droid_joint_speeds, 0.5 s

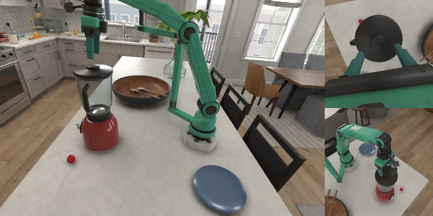R joints 41 21 53 100 0, 375 -320 429, 8 -7 -99, -65 -76 0, 76. Camera 664 297 585, -65 -57 -50, -69 72 9

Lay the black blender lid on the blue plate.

[0.00, -0.03, 0.26, -0.23, 0.00, 0.31]
